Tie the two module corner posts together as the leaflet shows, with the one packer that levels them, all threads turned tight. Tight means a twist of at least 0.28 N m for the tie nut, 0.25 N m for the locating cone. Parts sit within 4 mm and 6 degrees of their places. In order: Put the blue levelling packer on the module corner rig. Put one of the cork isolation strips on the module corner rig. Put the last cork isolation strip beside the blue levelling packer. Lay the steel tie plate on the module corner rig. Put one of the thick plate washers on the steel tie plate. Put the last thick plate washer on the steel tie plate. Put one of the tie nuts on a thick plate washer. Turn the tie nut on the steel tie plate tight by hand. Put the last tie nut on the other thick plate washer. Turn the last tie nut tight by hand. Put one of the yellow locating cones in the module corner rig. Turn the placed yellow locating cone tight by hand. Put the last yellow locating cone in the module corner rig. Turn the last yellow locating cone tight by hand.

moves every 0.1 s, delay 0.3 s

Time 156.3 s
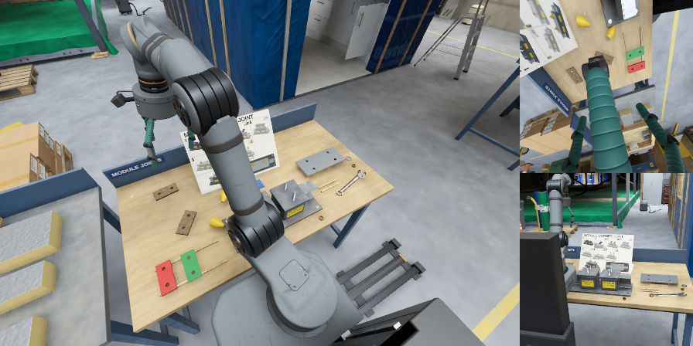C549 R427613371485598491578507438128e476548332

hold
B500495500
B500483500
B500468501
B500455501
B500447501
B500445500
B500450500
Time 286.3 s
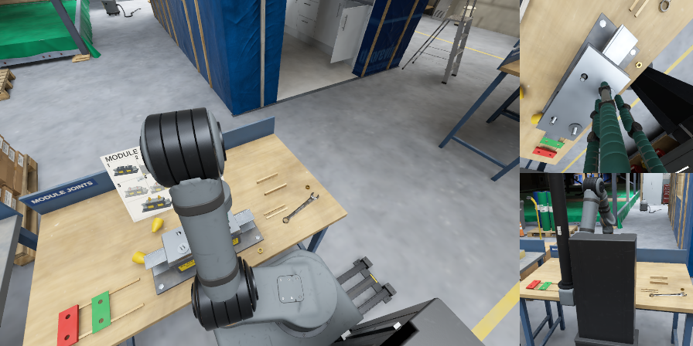C549 R466668336501600498595500531033e475547303

R500505500
R500505500
hold
R500500500
hold
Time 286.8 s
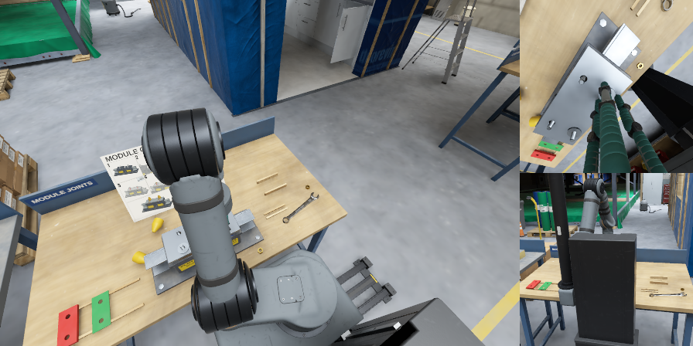C549 R466671336501600499595500531033e474548305

hold
hold
hold
hold
R500500500500500500513
hold
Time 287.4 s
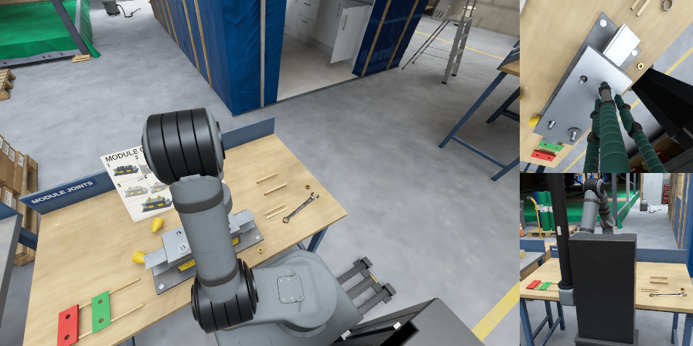C549 R466671336501600499595500531033e474548305

hold
hold
hold
hold
hold
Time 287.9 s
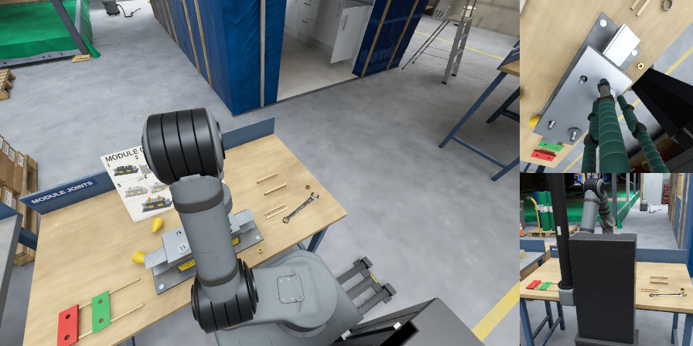C549 R466671336501600499595500531046e474548305

hold
R504486502500499500490
R509474507500497500500
R521476517500495500500
R534486526500493500500
R540495532500493500500
R541501532500493500500
R540505531500493499500
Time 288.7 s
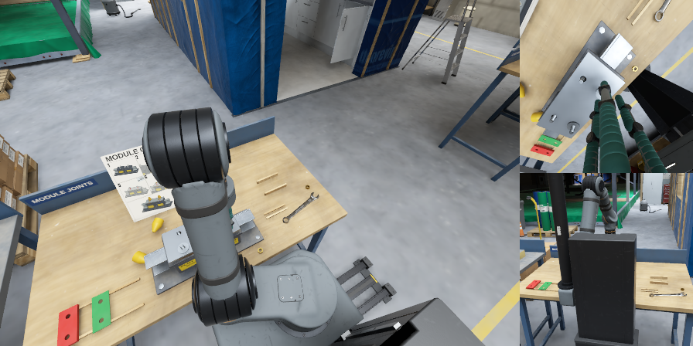C549 R473662342501600499593500537036e479545303

R540508531500493499500
R540510532500493499500
R540511532501493500500
R539512531501493500500
R539513530501493499500
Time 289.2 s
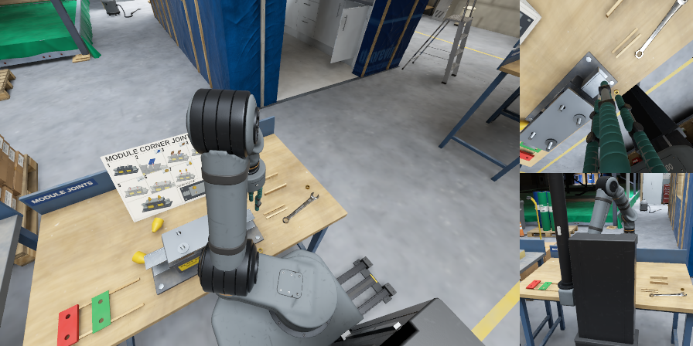C549 R495664358500600499587501549036e490548321

R539514531501493499500
R539515531501493500500e526517529
R539516530501493500500e526519527
R538517529501493499500
R538518530501493499500
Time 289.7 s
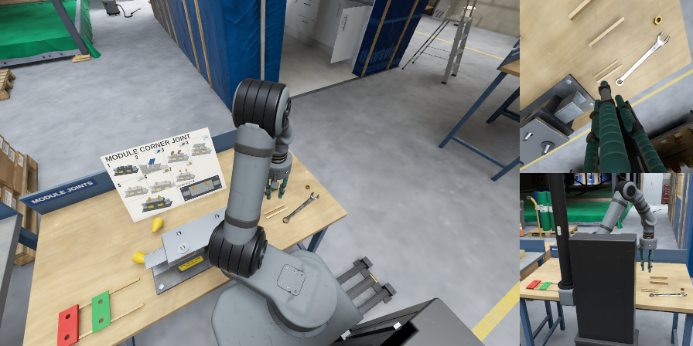C549 R515671374500600499580501559036e501554336

R537519530501493500500
R537520530502493500500
R537521530502493499500
R535522528501493499500
R533523527501493500500
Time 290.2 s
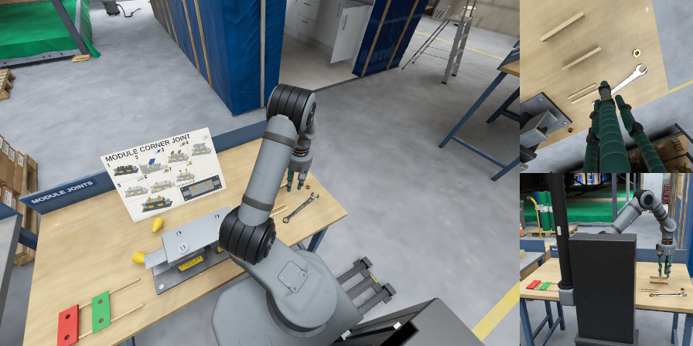C549 R538682391499600498571501571036e521568355

R528523523502494500500
R522523518502495500500
R512520511502496499500
R504516505
R500509502501499499500
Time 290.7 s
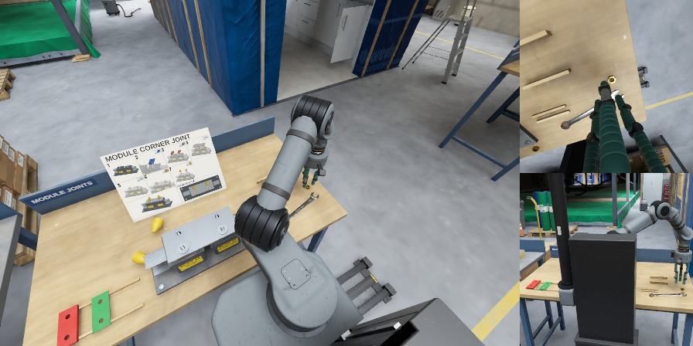C549 R555695405499600499561501579036e535582368

hold
hold
hold
hold
hold
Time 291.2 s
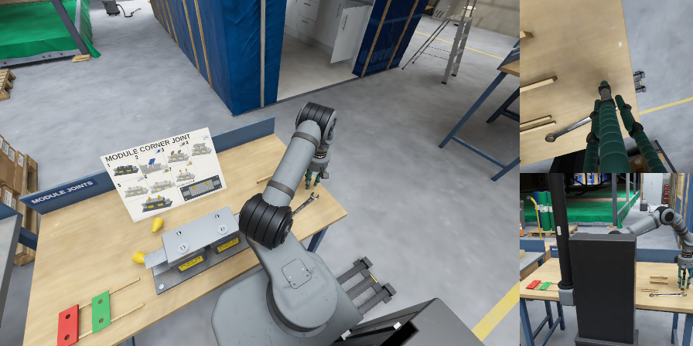C549 R558701407500600500558500581036e536586369

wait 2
R499501500
R498503500
R497504500500500501500
R497505500
R498505500
R498505500
R499505500
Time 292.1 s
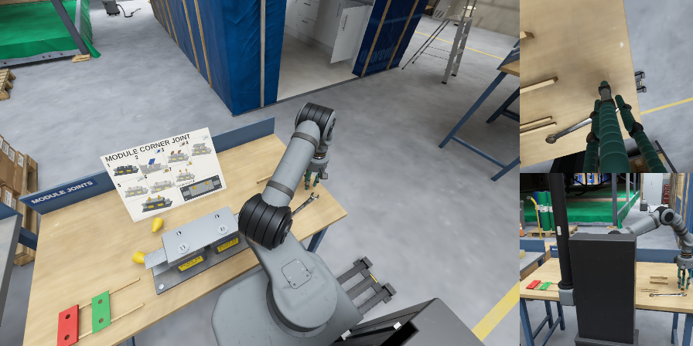C549 R557702407500600500559500581036e536586370

R500505500
R500504501
R500504501
R500505500
R500505500
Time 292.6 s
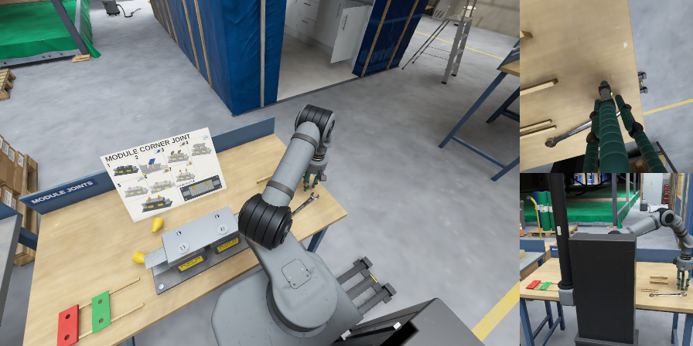C549 R556704407499600500559500581036e536588370

R500504500
R500500500
hold
hold
hold
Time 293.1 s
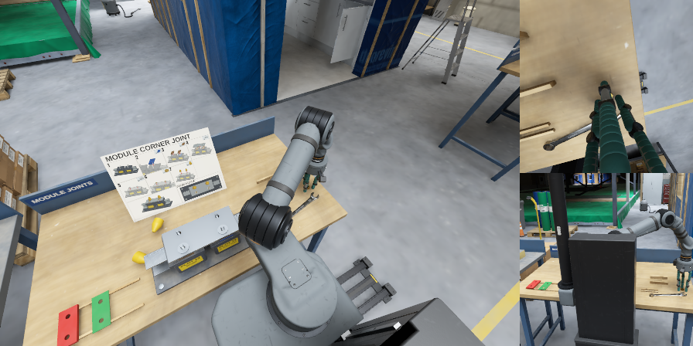C549 R556706407499600500559500581036e537590371

hold
hold
R500500500500500500474
hold
hold
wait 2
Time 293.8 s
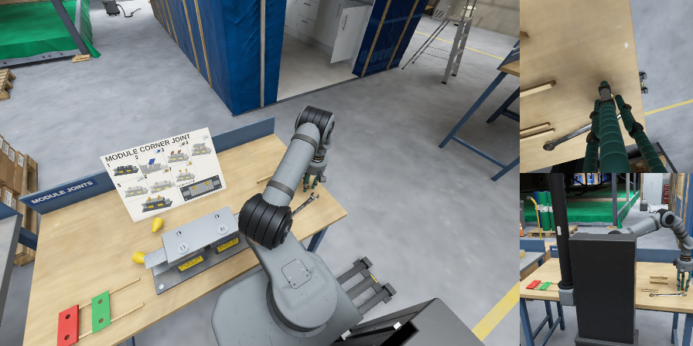C549 R556706407499600500559500581036e537590371

hold
hold
hold
hold
hold
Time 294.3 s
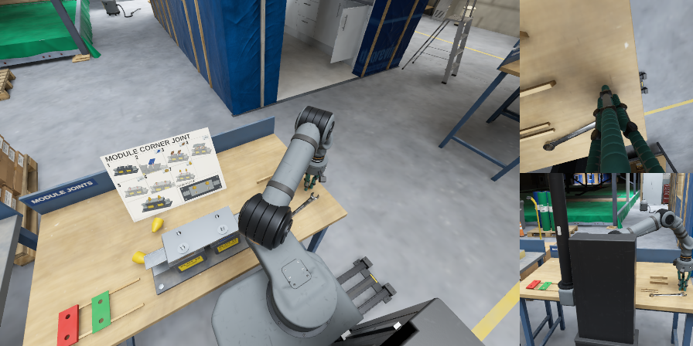C549 R556706407499600500559500581018e537589371

hold
hold
R500485500
R500469500
R500456499
R500450499
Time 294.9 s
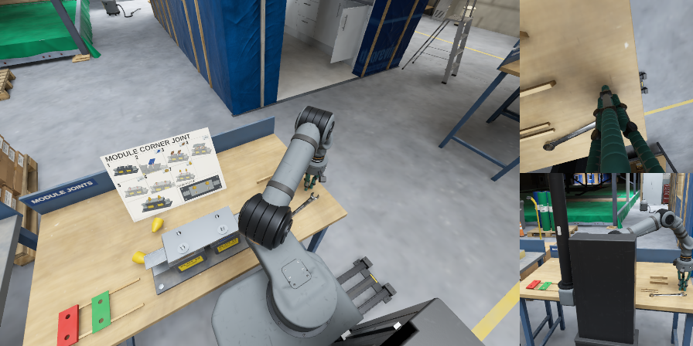C549 R556706407499600500559500581018e537590371

R500447499
R499448500
R500451500
R500455500
R501462500
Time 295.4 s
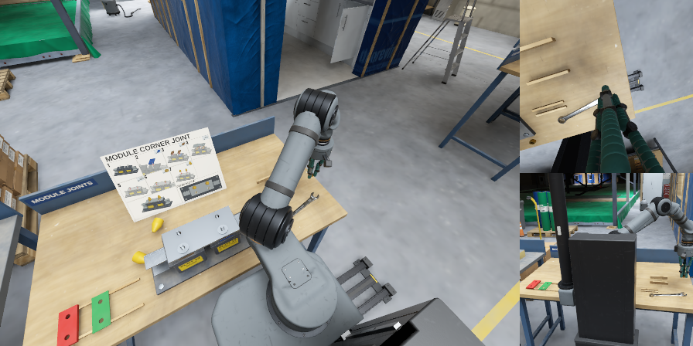C549 R556677407500600501559499581018e532570363

R500471500
R500484500
R500495500
hold
hold
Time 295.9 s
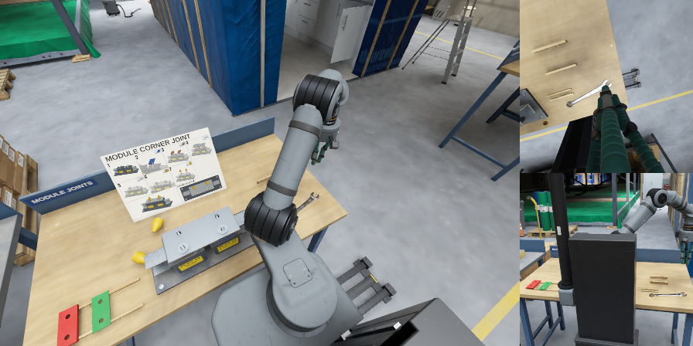C549 R556659407500600501559500581018e530563359

hold
hold
B500505500
B500513500
B500522500
B500531500
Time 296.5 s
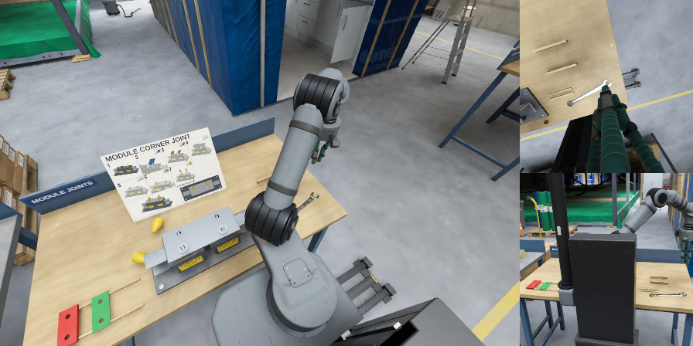C549 R556659407499600500559500581018e530562358

B499539500
B499546500
B500552501
B500558501
B500563500
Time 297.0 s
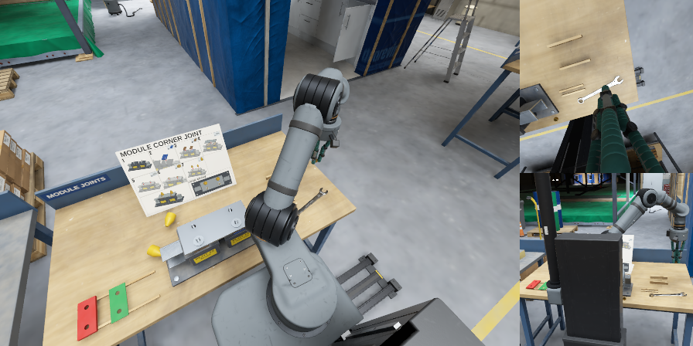C549 R556659407499600500559500581018e533562359

B500565500
B500567500
B500568500
B500569500
B500567501
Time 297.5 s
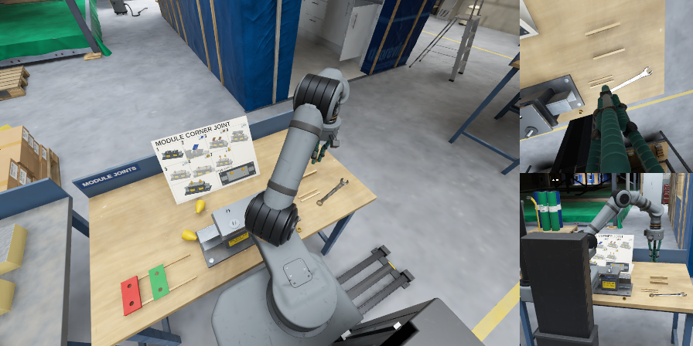C549 R556659407500600500559500581018e534562360

B500564501
B500560500
B500555500
B500549500
B500542500
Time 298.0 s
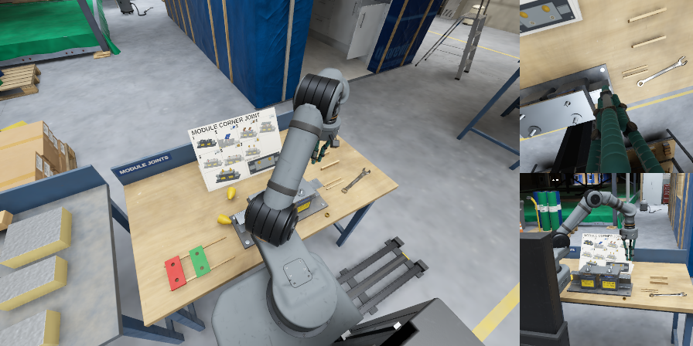C549 R557659407500600500559500581018e531562358

B500535500
B500527501
B500518501
B500509500
hold
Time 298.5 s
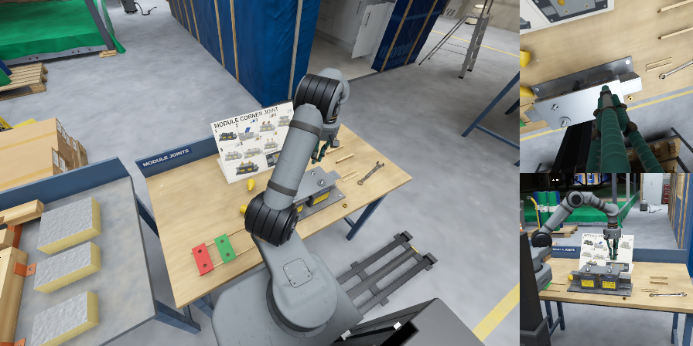C549 R557659407500600500559500581018e532562359

hold
hold
hold
R500499499500499500500
R503499494500495500500
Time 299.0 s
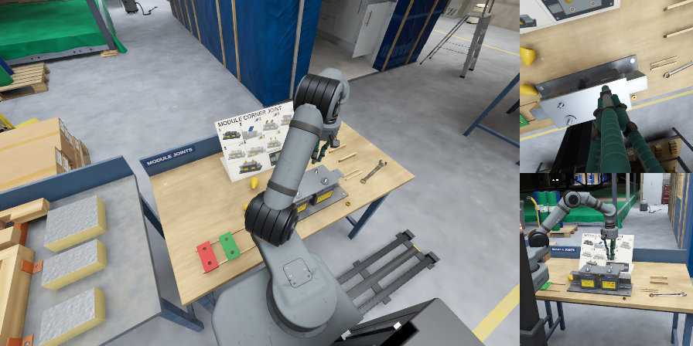C549 R556659407499600500559500581018e530562358

R507498488500491500500
R510497484500487500500
R511497481500484499500
R511498480499484499500
R511499480499484499500
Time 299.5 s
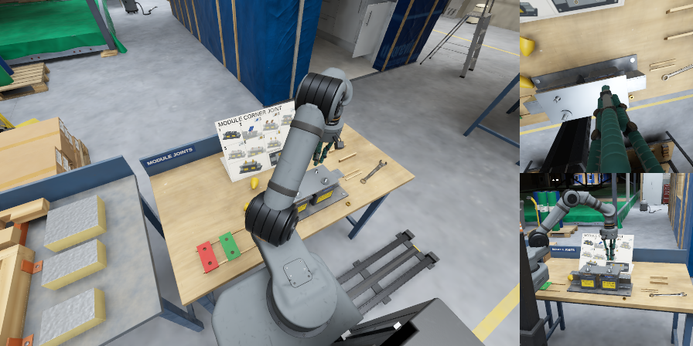C549 R559658403499600501550500587018e531561356

R511500481499483500500
R510502482499484500500
R509505485499487499500
R506508489499489499500
R503509494500492500500
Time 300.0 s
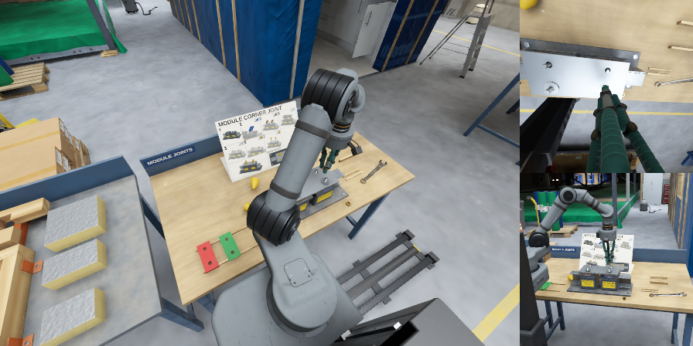C549 R565658392500600500518500598018e534556349

R501509498500495500500
R500506500
R499502501500499500500
R499500500
hold
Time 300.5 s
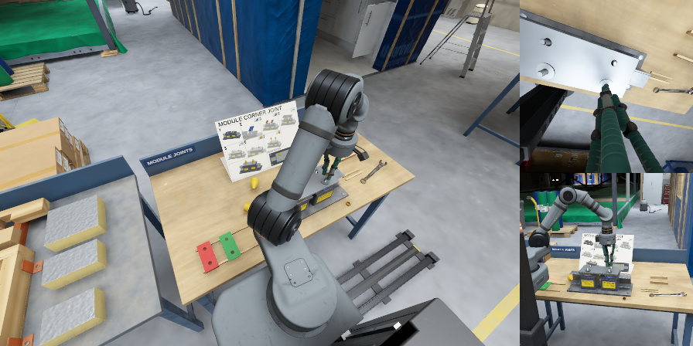C549 R567662389501600500505500600018e535557349

hold
hold
R501500500
hold
hold
hold
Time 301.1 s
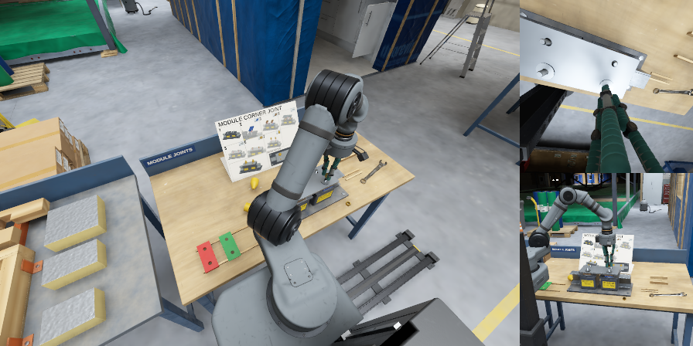C549 R567662389500600500504500600018e535557349

R500501501
R500502503
R500504503499500500500
R500505501
R500505500
R499505500
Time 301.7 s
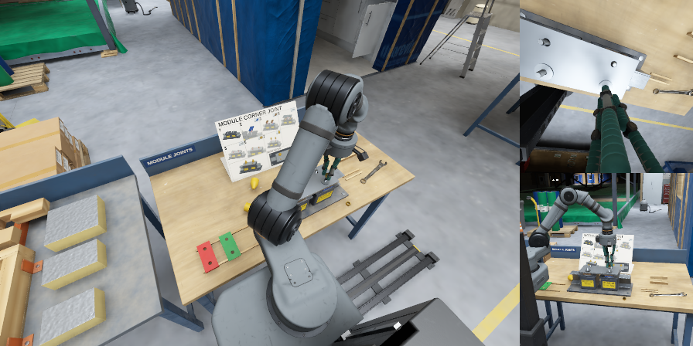C549 R567663390500600500504500600018e536557350

R500505500
R500505500
R500505500
R500505500
R500505500
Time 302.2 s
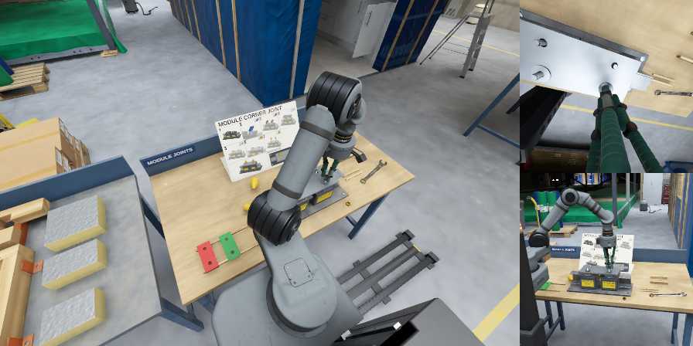C549 R567666390500600499504501600018e537559351

R500505500
R500505500
R500505500
hold
R500500500
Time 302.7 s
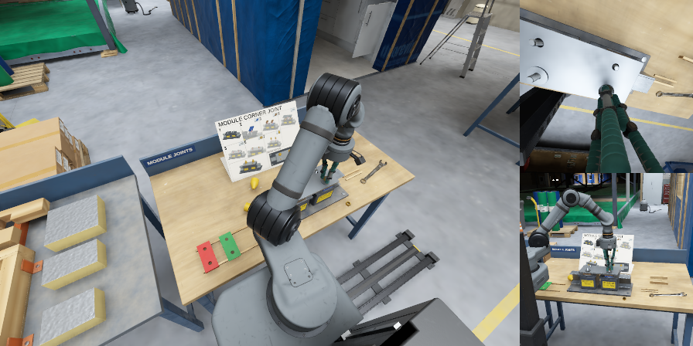C549 R567669390500600499504501600018e537559352

R501500500
hold
hold
hold
hold
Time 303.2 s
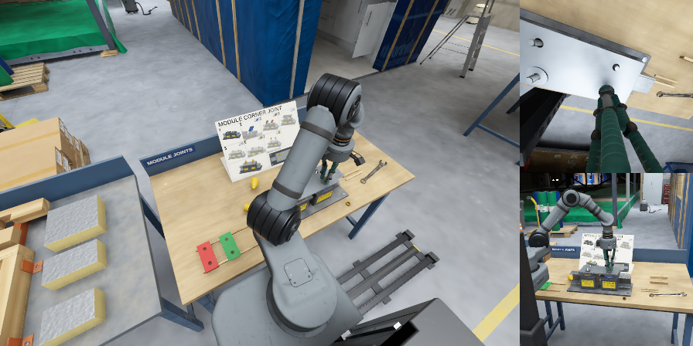C549 R567669390500600499504501600018e537560352

R501500500500504500500
R501500500501522500500
R501500500501542500500
R501500501500552500500
R501500501500553500500
R501500500501553499500
